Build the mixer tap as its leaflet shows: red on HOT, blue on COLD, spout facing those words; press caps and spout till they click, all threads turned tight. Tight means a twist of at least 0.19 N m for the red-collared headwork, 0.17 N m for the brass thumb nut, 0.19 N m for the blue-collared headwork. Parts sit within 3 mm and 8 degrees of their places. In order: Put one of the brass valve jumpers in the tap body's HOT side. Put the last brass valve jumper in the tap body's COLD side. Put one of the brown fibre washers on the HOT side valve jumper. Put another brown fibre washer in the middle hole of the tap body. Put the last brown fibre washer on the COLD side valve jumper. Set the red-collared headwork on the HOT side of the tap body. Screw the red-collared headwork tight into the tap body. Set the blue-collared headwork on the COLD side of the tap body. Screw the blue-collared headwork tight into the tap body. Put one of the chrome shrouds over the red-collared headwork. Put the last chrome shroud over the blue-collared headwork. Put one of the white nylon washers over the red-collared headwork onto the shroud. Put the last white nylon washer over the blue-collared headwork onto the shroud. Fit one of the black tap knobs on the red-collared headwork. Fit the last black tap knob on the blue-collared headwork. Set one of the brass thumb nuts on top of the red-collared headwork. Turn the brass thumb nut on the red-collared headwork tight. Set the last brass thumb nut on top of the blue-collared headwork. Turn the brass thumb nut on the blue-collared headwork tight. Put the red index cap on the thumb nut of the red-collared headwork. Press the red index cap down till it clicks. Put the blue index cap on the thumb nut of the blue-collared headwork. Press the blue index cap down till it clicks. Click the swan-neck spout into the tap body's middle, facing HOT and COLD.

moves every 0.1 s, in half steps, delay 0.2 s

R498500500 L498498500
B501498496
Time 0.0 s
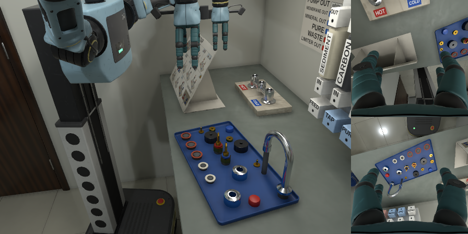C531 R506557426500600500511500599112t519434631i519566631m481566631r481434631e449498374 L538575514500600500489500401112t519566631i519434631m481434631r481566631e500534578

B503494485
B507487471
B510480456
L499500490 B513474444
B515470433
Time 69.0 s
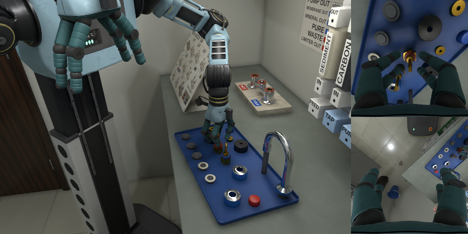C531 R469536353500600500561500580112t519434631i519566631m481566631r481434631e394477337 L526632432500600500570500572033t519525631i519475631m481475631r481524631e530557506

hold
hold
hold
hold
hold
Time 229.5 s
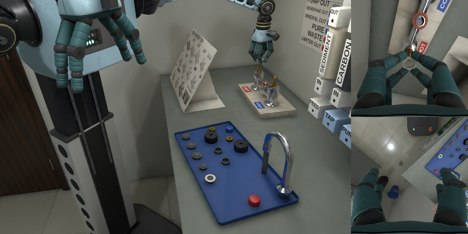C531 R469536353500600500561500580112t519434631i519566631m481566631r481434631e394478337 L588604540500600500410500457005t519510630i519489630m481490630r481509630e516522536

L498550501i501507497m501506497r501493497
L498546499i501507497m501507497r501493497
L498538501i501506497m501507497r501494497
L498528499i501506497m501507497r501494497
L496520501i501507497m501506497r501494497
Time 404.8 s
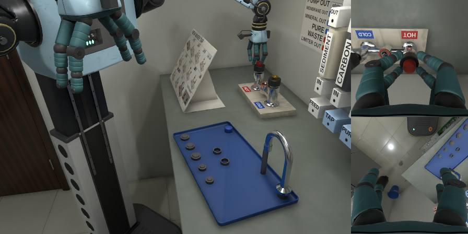C531 R469536353500600500561500580112t519434631i519566631m481566631r481434631e394478338 L583604540500600500489499599024t519521631i519480631m481479631r481522632e516512535

hold
hold
hold
Le497506503
Le493516509
Le488524513
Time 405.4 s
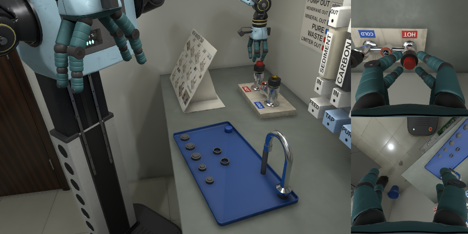C531 R469536353500600500561500580112t519434631i519566631m481566631r481434631e394478338 L583601540500600500489500599025t519521631i519479631m481479631r481520631e515511535

Le486528515
Le486530515
L498498499e488532513
Le489530511
Le489528509
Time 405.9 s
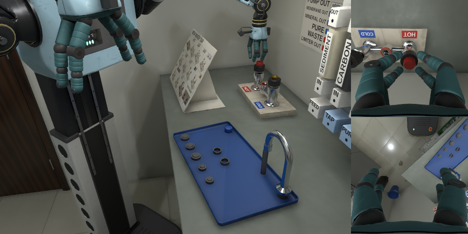C531 R469536353500600500561500580112t519434631i519566631m481566631r481434631e394478338 L583601540500600500489500599025t519521631i519479631m481479631r481520631e513514538

Le489528509
hold
Le490524508
Le492522506
Le492518506
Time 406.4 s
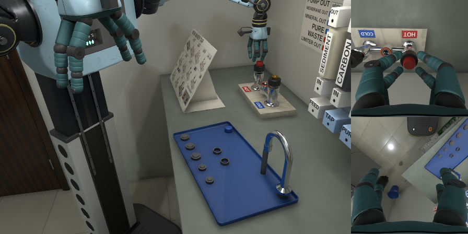C531 R469536353500600500561500580112t519434631i519566631m481566631r481434631e394478338 L583601540500600500489500599025t519521631i519479631m481479631r481520631e511520540

Le492518506
Le492518506
Le492516506
Le492516506
Le492518506
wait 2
L482494474498534499500
L467492447498568499500
L450496418498606499500
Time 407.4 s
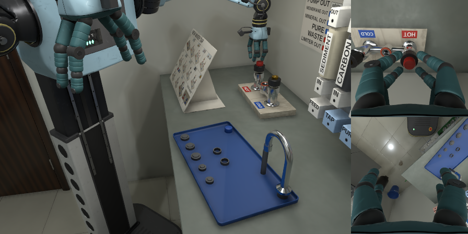C531 R469536353500600500561500580112t519434631i519566631m481566631r481434631e394478338 L583601540500600500490500599025t519521631i519479631m481479631r481520631e511520540

L440506400500626500500
L433518388500638500500
L431526383498644499500e488498507
L429532383498646501500
L429534381498648501500
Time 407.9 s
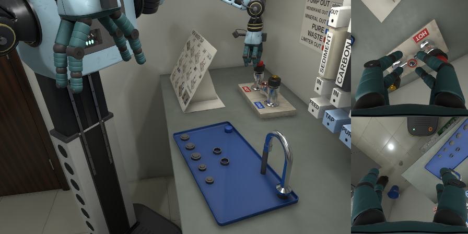C531 R469536353500600500561500580112t519434631i519566631m481566631r481434631e394478338 L574602523500600501559499581025t519521631i519479631m481479631r481520631e506517542

L427538380499646502500
L428542378498646499500
L426546376498646501500
L425550373498646501500
L422556368499646502500
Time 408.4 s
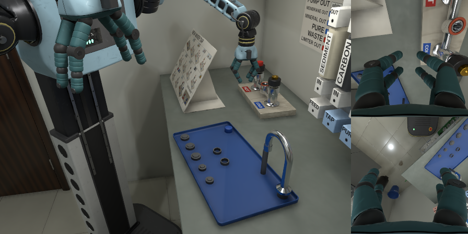C531 R469536353500600500561500580112t519434631i519566631m481566631r481434631e394477337 L561610500500600500600500495025t519521631i519479631m481479631r481520631e507517542

L421564366498644499500
L422572368498632499500
L426578376498614499500
L438580400498578499500
L454574427498546499500
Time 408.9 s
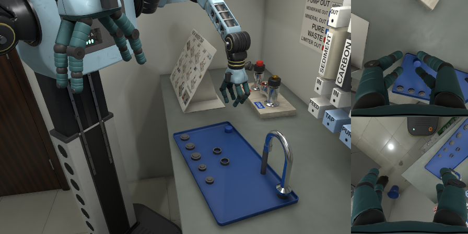C531 R469536353500600500561500580112t519434631i519566631m481566631r481434631e394477338 L546622474500600501552501415025t519521631i519479631m481479631r481520631e519525534

L472552459
hold
hold
L496502499
hold
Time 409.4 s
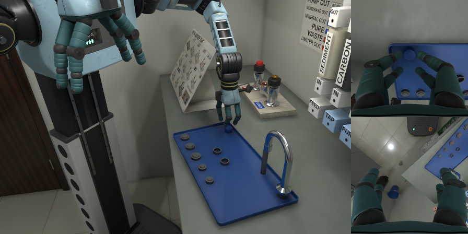C531 R469536353500600500561500580112t519434631i519566631m481566631r481434631e394477338 L540634463500600500527500404025t519521631i519479631m481479631r481520631e526536525

hold
L498518499
L496534499500498500500
L496542501
L498538501
L498530501
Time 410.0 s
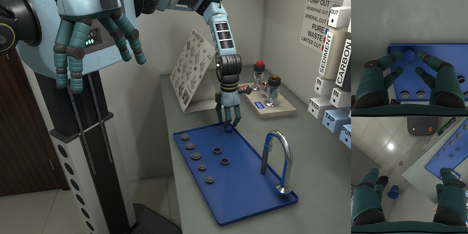C531 R469536353500600500561500580112t519434631i519566631m481566631r481434631e394477338 L539636462500600500527500404025t519521631i519479631m481479631r481520631e527537524

L498522499
L498514499
hold
hold
hold
